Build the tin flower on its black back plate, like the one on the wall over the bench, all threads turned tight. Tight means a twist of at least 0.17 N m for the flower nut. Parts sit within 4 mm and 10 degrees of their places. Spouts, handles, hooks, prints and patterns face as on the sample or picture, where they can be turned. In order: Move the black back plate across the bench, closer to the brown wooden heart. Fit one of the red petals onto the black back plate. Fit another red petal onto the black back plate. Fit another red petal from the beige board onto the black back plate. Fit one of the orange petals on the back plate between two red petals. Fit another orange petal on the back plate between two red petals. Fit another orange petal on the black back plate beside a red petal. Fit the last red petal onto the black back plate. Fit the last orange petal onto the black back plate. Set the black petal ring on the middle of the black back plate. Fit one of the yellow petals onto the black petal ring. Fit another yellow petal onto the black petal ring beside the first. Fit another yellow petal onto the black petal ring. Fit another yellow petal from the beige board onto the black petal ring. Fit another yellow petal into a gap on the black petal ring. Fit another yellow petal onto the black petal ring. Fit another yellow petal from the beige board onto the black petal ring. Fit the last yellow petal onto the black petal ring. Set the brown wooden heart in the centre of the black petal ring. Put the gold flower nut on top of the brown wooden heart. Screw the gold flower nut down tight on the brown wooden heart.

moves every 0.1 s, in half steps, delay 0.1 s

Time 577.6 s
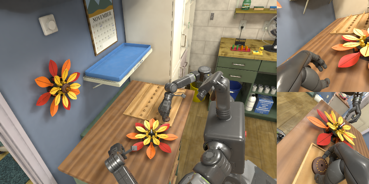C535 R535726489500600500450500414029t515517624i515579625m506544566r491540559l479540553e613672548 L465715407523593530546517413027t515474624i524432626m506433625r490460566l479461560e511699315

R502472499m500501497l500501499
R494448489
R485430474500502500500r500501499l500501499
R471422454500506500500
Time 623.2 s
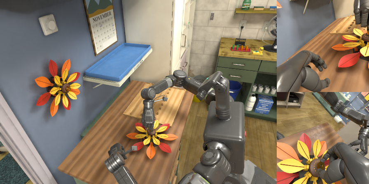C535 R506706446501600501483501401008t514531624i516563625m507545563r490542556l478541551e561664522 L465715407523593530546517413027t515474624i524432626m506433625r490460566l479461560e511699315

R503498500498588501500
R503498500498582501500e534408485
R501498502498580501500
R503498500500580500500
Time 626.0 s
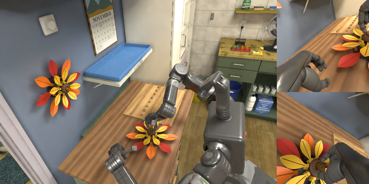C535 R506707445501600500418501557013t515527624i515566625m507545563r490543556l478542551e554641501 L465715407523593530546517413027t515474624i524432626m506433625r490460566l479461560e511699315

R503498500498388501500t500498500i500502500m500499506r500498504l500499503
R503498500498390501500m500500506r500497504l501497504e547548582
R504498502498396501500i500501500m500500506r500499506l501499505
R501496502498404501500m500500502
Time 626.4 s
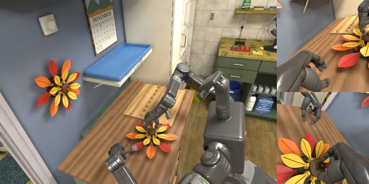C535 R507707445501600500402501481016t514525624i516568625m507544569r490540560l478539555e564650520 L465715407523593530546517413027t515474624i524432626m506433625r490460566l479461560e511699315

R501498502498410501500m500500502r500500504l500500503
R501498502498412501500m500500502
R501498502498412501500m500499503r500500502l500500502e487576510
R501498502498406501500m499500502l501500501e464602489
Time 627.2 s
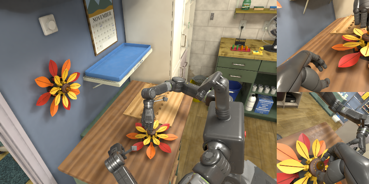C535 R506707446501600499500499400016t514525624i516569625m506543574r490540566l479539559e559677523 L465715407523593530546517413027t515474624i524432626m506433625r490460566l479461560e511699315

R503498500501388502500e441486414
R503498500501386502500e444464409
R503500500501388502500t500502500i499499500e455448411
R501498502501422502500t500505500i499495500
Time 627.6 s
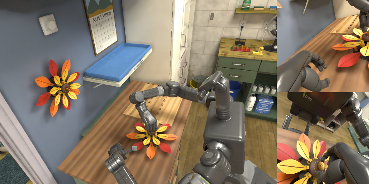C535 R507707445500600499572499431016t514525624i516569625m506543574r490540566l479539559e547675506 L465716407523593530546517413027t515474624i524432626m506433625r490460566l479461560e511699315

hold
Rt500505500i500494500
Rt501500500i501494500
R501498502500500500500t501501499i501497499
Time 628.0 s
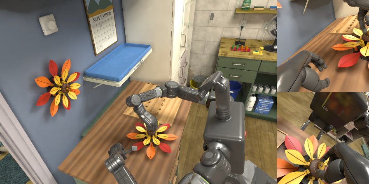C535 R506707446500600499587499450009t514530625i515565626m506543574r490540566l479539559e544670499 L465715407523593530546517413027t515474624i524432626m506433625r490460566l479461560e511699315

Rt501506498i501492497m500500499r500500499l500500499
Rt501512497i502487496m501500497r500500497l500500497
Rt501514496i502485495l501500497
Rm500500497r500500497
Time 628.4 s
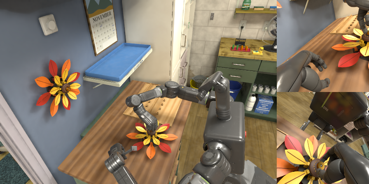C535 R506707445501600499587499450007t515531624i515564625m506543573r490540564l479539557e544670498 L465715407523593530546517413027t515474624i524432626m506433625r490460566l479461560e511699315

Rm500500497r500500497l501501498
Rt500512497m500500497l500500498
Rm500500497r500500497l500500498
Rm500500497l500500498
R503498500501512502500m500500497r500501497l500501498e503492508
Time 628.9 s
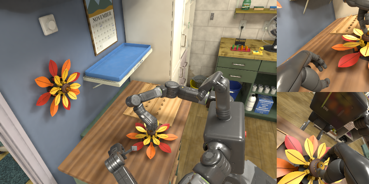C535 R506707446501600499587499450007t515531624i515564625m507544568r490540560l479539554e544670498 L465715407523593530546517413027t515474624i524432626m506433625r490460566l479461560e511699315

R503496500501540502500
R503496500501570502500t501512496m500500497r500501498l500501498
R503496500501592502500e540498573
R503496500500604500500
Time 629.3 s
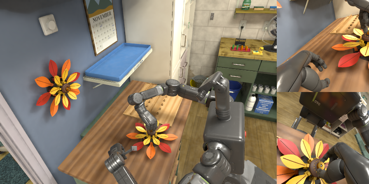C535 R506707446500600500571501429007t514531624i515563625m507544565r490541558l478540552e547670505 L465715407523593530546517413027t515474624i524432626m506433625r490460566l479461560e511699315

R501496502498610501500i502486496m500501499r500501499l500501499e561484582
R501496502498600501500
R503496500497574502500
R501496502498548501500r499501499e529480526
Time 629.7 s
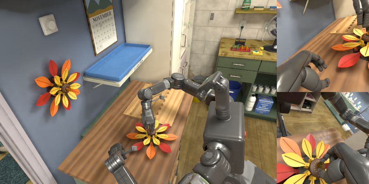C535 R507707446500600501505501400007t514531624i515563625m507545563r490542556l478541551e558667521 L465715407523593530546517413027t515474624i524432626m506433625r490460566l479461560e511699315

R501496502498538501500
R501496502498536501500
R501496502498534501500
R501496502500538500500e520462507
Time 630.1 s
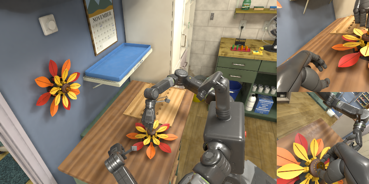C535 R507707445500600500474500403008t515531624i515563625m507545563r490543556l478542550e564663525 L465715407523593530546517413027t515474624i524432626m506433625r490460566l479461560e511699315

R501498502501556502500
R503496500501572502500e530422497
R504496502500578500500
R501498502500578500500
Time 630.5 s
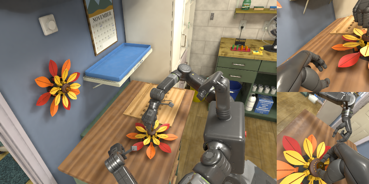C535 R506707445499600501440500420008t515531624i515563625m507545563r490543556l478542550e569652526 L465715407523593530546517413027t515474624i524432626m506433625r490460566l479461560e511699315

R501498502498580501500e509422458
R504498502500584500500e492452459
R504498502500590500500e473482460
R501498502500598500500
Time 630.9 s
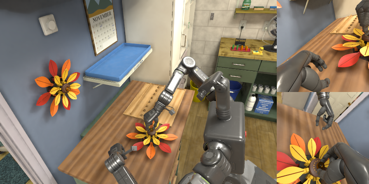C535 R507707445500600501406500465008t514531624i515563625m507545563r490543556l478542550e571638519 L465715407523593530546517413027t515474624i524432626m506433625r490460566l479461560e511699315

R501496502498604501500
R503496500498608501500e458460401
R503498500500612500500t503513496
R503498500501600502500
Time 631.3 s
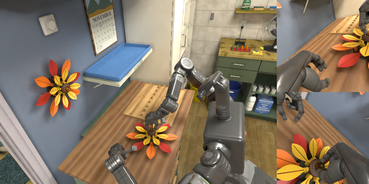C535 R506707445500600500407500537008t513531624i515562625m507545563r490543556l478542550e563632505 L465715407523593530546517413027t515474624i524432626m506433625r490460566l479461560e511699315

R504498502501574502500
R504496502500548500500t506514497i502488496e484498455
R504496502499538498500
R503498500500536500500e480518480
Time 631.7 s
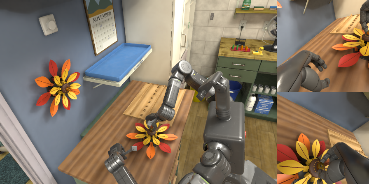C535 R506707445499600500441499580008t512530624i516562625m507545563r490543556l478542550e557630490 L465715407523593530546517413027t515474624i524432626m506433625r490460566l479461560e511699315

R503498500500536500500t508514496e472534489
R503498500500492500500e506492501
hold
hold
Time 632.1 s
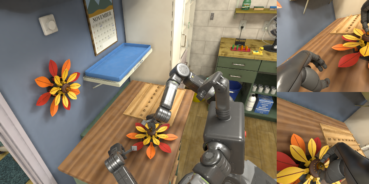C535 R506707445500600500453500588008t512531624i516562625m507545563r490543556l478542550e555632488 L465715407523593530546517413027t515474624i524432626m506433625r490460566l479461560e511699315

hold
hold
Rt507513496i501489497
Rt506506499i500499500
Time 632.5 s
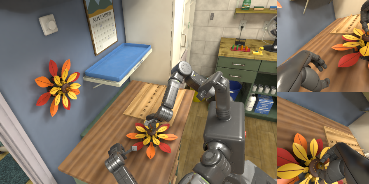C535 R507707446500600500448499585008t514531624i516563625m507545563r490543556l478542550e556630488 L465715407523593530546517413027t515474624i524432626m506433625r490460566l479461560e511699315

Rt503491503i498518503m500499503r500499502l500500501
R501498502500500500500t500469502i499529502m500499507r500499504
R501498502t499463499i500536498m499499509r500498507l500499504
Rt500471496i501525495m499499507r500499505l501498507
Rt501484496m500500505
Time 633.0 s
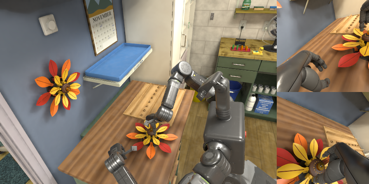C535 R506707445500600500448499585049t515504627i515592627m507543570r490541560l478541552e556630488 L465715407523593530546517413027t515474624i524432626m506433625r490460566l479461560e511699315

Rt500492498r500500502l501499504
Rm500501501r500500502l501499502
Rt500503501i499500500r500500503
R503498500500482500500t500513501i500495500l500500501
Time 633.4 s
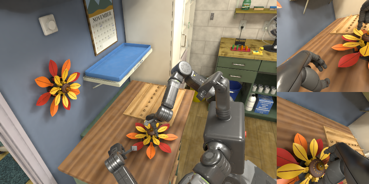C535 R506706445500600500448499585069t515488623i515601625m506543574r490540564l479539559e556630488 L465715407523593530546517413027t515474624i524432626m506433625r490460566l479461560e511699315

R501498502500460500500t500514501i500490500
R502498503498434501500t500511499i500489497
R502498503497414500500t500509493i500490490e531510577
R504498502500404500500t501512486i501488483
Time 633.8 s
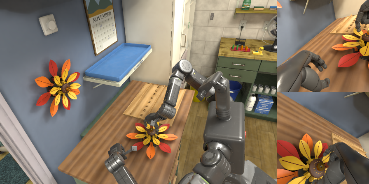C535 R506707445500600500422500563047t515503624i515588624m506544574r490540566l478539560e558631495 L465715407523593530546517413027t515474624i524432626m506433625r490460566l479461560e511699315

R503498500500400500500t501511485i501490486
R502498499500402500500t500509489i501490492e535540586
R501498502500400500500t501510495i501492498
R503498500498404501500t500505498i500496499m500500499
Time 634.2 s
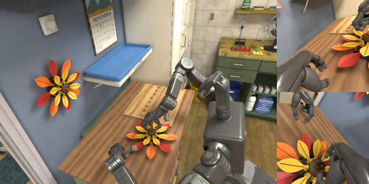C535 R506707445500600501400500497026t516518608i516574608m506544574r490540566l478539560e566636513 L465715407523593530546517413027t515474624i524432626m506433625r490460566l479461560e511699315

R503498500498412501500t500500499m500499500e520550553
R501498502498418501500t500501499i500499500m500499500
R500496500498418501500t500502500m500500501e490578530 L503498500
R500498500500416500500m500501500e472612523
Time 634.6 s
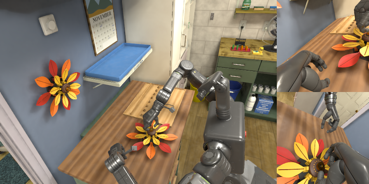C535 R506706445500600500421500439020t516521606i517571607m506543574r490540566l478539560e570647524 L465715407523593530546517413027t515474624i524432626m506433625r490460566l479461560e511699315

R503500500500412500500t500503499i500497499
R504498502501408502500t501500500i500499500
R504498499501404502500t500502500i500498500
R503498498500402500500t500500501i500501501
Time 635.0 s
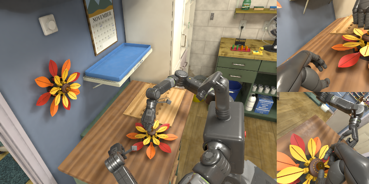C535 R506707445500600500473500404017t517524606i517569607m506544574r490540566l478539560e564666526 L465715407523593530546517413027t515474624i524432626m506433625r490460566l479461560e511699315

R503498500500400500500
R503498500500398500500e444508429
R503498500501400502500e448490424
R504498499501400502500
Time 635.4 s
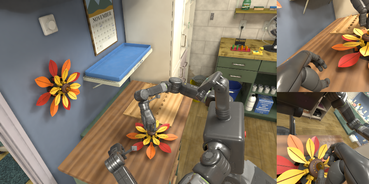C535 R506706445500600500543500410017t517524607i517569608m506544574r490540566l478539560e553673515 L465715407523593530546517413027t515474624i524432626m506433625r490460566l479461560e511699315

R506500501500414500500e459494426
R504498502500430500500e470476437
R502502503501456502500
R503506500
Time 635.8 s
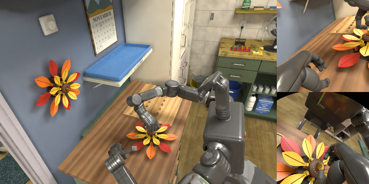C535 R507706445500600499585499447017t517524607i517570608m506544574r490540566l478539560e545670501 L465715407523593530546517413027t515474624i524432626m506433625r490460566l479461560e511699315

R501512502
R501514502t501502500i500498500
R503510500t501505500i501495500
hold
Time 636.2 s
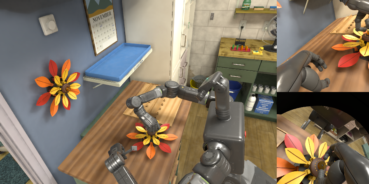C535 R507709445500600500587500450016t517525607i517568608m506544574r490540566l478539560e544670499 L465715407523593530546517413027t515474624i524432626m506433625r490460566l479461560e511699315

Ri500495500
Rt499498500i500495500
Rt499497499i500495500
Rt500499499i500499499
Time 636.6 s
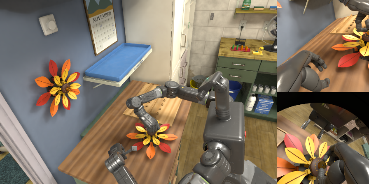C535 R507710445500600500587500450011t517527607i518563608m506544574r490540566l478539560e544670499 L465715407523593530546517413027t515474624i524432626m506433625r490460566l479461560e511699315

Rt501506498i501495497m500500498r500500499l501500498
Rt501511497i502491495m500500497r500500497l501500497
Rt500507498i501494497m500500497
Rt501508497i502491496m500500497r500500497l500500497
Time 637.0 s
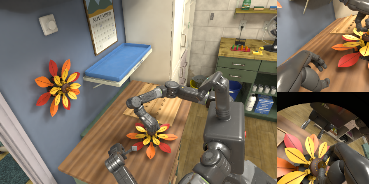C535 R507709445500600500587500450010t517528606i518562608m506544572r490540564l479539558e544670499 L465715407523593530546517413027t515474624i524432626m506433625r490460566l479461560e511699315

Rm500500497r500500497
Rt501509496i502490495m500500497l500500498
R504500502i501489494m500500497r500501497l501501498
hold
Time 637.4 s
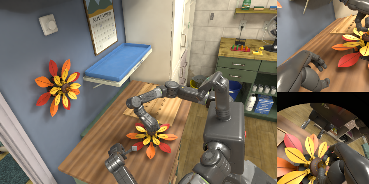C535 R506709445500600500587500450009t518529607i518562608m506544568r490540561l479539555e544670499 L465715407523593530546517413027t515474624i524432626m506433625r490460566l479461560e511699315

Rt501510495i502488494m500500497r500501498l500501498
R504500502500506500500
R503502500500524500500t501512494i502487493m500501498r500501498
R503502500500548500500i503486493m500501498l500501499
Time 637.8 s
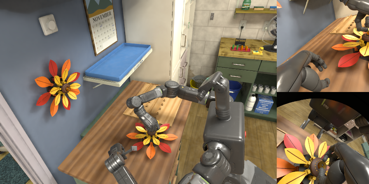C535 R507709445500600500585500447009t517529607i518562608m506544565r490541558l479540553e544670499 L465715407523593530546517413027t515474624i524432626m506433625r490460566l479461560e511699315

R504502502500574500500
R502502503500590500500r500501498l500501499
R502504503500598500500
R502502503498600501500
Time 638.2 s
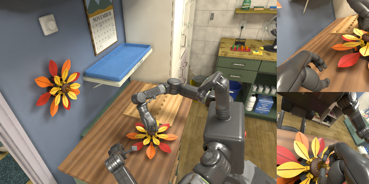C535 R506709445500600501546501411009t514530607i520562608m506545563r490543556l478542551e550672510 L465715407523593530546517413027t515474624i524432626m506433625r490460566l479461560e511699315

R502502503498598501500t506512494
R502502503497590500500
R502502503499566498500
R503498500500484500500
